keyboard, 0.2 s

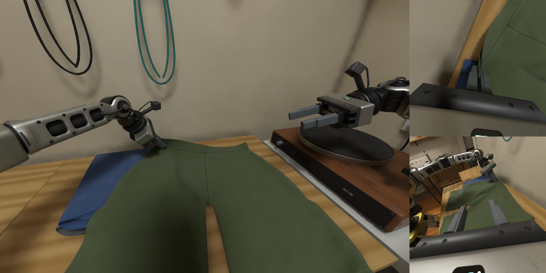R 242 148 362, -96 29 0, 0 1 100, 50. L -163 300 494, 39 81 43, 41 27 -87, 4. Base. Head -14 29. Camera 1144, 0 48 88, 100 0 0

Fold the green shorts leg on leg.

R> a1 f2 s2 k1 e1 l1
